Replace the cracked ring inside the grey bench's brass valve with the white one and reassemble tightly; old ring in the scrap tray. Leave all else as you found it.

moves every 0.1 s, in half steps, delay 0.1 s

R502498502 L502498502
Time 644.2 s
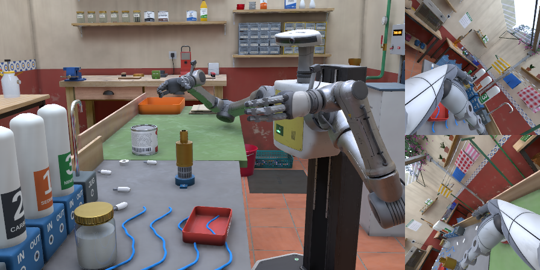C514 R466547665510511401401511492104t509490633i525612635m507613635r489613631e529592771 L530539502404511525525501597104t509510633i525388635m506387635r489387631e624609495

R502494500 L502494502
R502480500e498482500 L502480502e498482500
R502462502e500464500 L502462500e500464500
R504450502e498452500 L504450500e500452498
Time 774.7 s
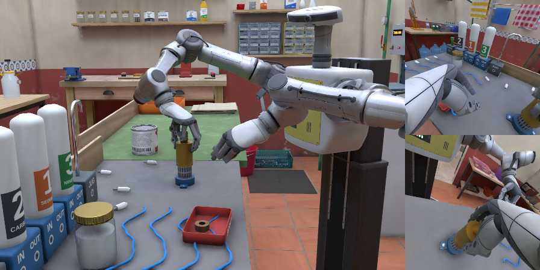C514 R481582555501600501582500442048t513518634i528580635m507584636r489546560e483503643 L508575508450572548569500572007t516466634i517432635m507453580r489457572e610538439

R500498498498504502500t504537489i496486497m499481494
R500498498498508502500t505544485i496482496m499477492
R500498496498514502500t505545484i496480495m499475491
R500498496498520502500t505545485r500500499
R500498498498524502500t505545484m498475492
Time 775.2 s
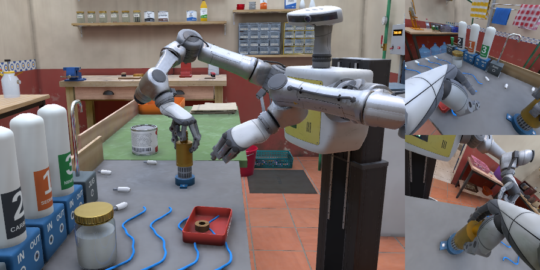C514 R481582555501600501580500440045t513519634i529579635m508583635r489546561e483503644 L508575508450572548569500572007t516466634i517432635m507453580r489457572e610538439

R500498498498522502500t506545484i494481495
R498498498498516502500t506545484
R498498498t506546484
Rt507546483
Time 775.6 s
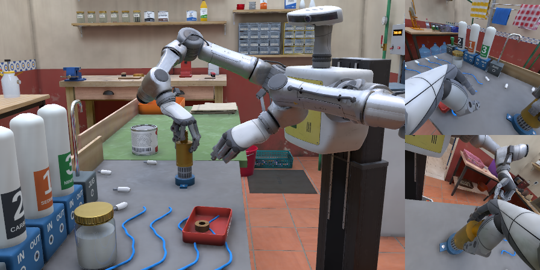C514 R482582555500600501574500432046t513519634i529578635m510583636r489546560e483502646 L508575508450572548569500572007t516466634i517432635m507453580r489457572e610538439

Rt507546483
R498498498498512500500t507546483
R498498498498518500500t507545483
R500498498498524502500t507545484
R500498498498528502500t508545484m496475491
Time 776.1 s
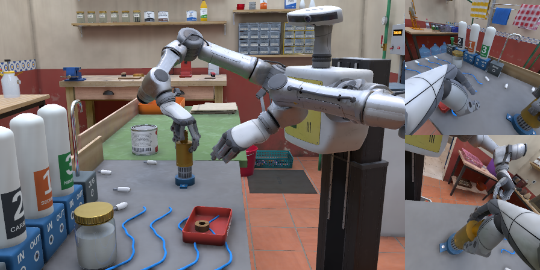C514 R481582555501600501572500430046t513519634i529578635m510583636r489546560e483502646 L508575508450572548569500572007t516466634i517432635m507453580r489457572e610538439

R498498498498526502500
hold
hold
hold
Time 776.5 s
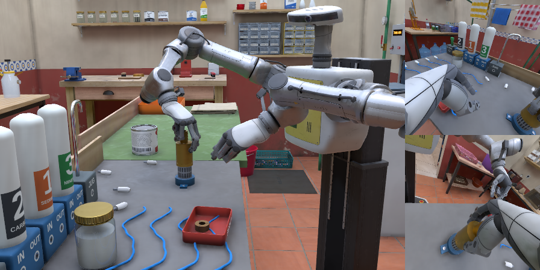C514 R482582556501600501566500425045t513519634i529577635m510584636r489546560e484500648 L508575508450572548569500572007t516466634i517432635m507453580r489457572e610538439

Rt508540487i495485496m497478493
Rt503517497i497494499m498490498
Rt500499500i500501500m499500500
R495498494498510502500m499500500
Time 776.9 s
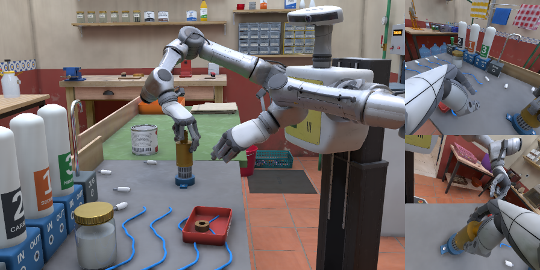C514 R482582556501600501565500424046t513518634i529577635m511584636r489546560e484500649 L508575508450572548569500572007t516466634i517432635m507453580r489457572e610538439

Rm499500500
Rt500501500i499500500m500501500
Rt500499500i499502500m500502500
Rt499496500i498507500m500505500r500499502
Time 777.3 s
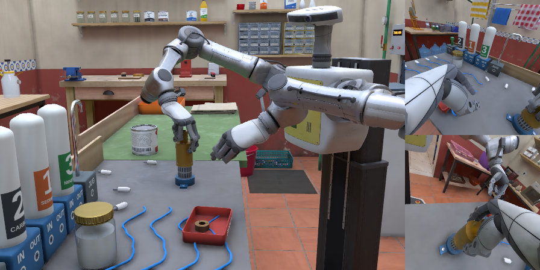C514 R482582555501600500562500422051t513516634i530579635m510586636r489546560e484500649 L508575508450572548569500572007t516466634i517432635m507453580r489457572e610538439

Rt499494500i498510500m498507500r500499506
R500498502t500497500i496510500m498505500r500497507
Rt500501499i497503500m498501499r500498507
R502488504t500499499i498503500m498502499r500499505
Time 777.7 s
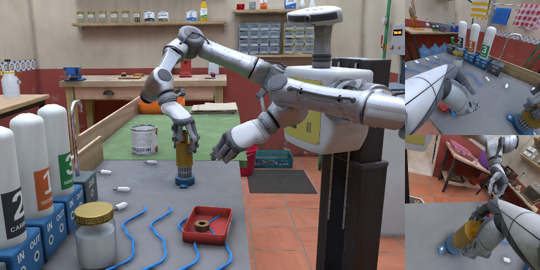C514 R481582554500600500562500421064t512511634i527590635m508592636r489544566e484500649 L507575507450572548569500572007t516466634i517432635m507453580r489457572e610538439

R502476504t499495500i500505500m499506500
R502456504t499491500i500508500m499509500r500500502
R502438502t498490500i500509500m500510500
R502426502t499494500m500506500e520462498
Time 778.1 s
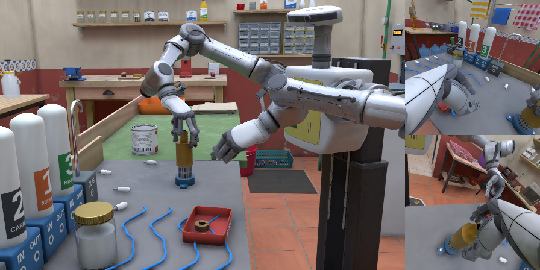C514 R481575555500600500562500421076t511506634i526596635m507599635r489543571e485497650 L508575507450572548569500572007t516466634i517432635m507453580r489457572e610537439

R503422506m500502500
R509424511t500499500m500499500
R516432518m500498500
R518446520
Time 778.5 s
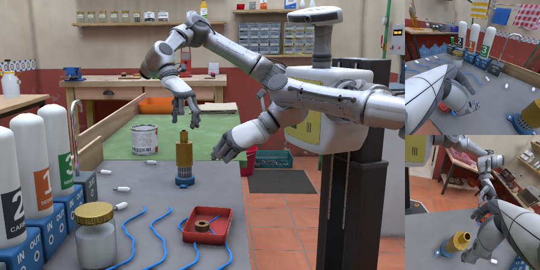C514 R482559556500600500562500421085t510501634i526601635m507602635r489543571e490489652 L508575507450572548569500572007t516466634i517432635m507453580r489457572e610538439

R514464517
R509482509
hold
hold
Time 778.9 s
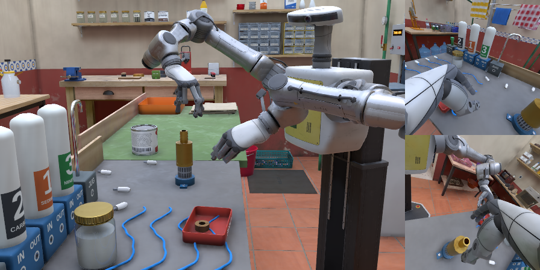C514 R485553558500600500562500421084t510501634i526601635m507601635r489543571e493484655 L508575508450572548569500572007t516466634i517432635m507453580r489457572e610538439

hold
hold
hold
hold
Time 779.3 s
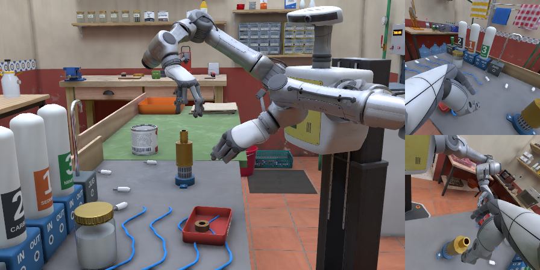C514 R485553558500600500562500421084t510501634i526601635m507601635r489543571e493484655 L508575507450572548569500572007t516466634i517432635m507453580r489457572e610538439

hold
hold
hold
hold
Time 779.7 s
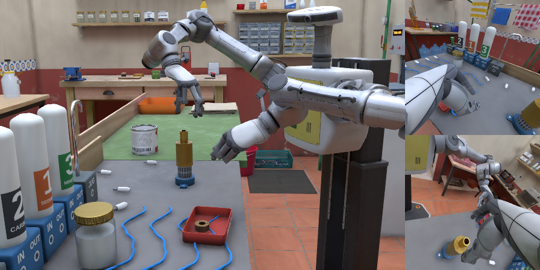C514 R485553558500600500562500421084t510501634i526601635m507601635r489543571e493484655 L508575507450572548569500572007t516466634i517432635m507453580r489457572e610538439

done
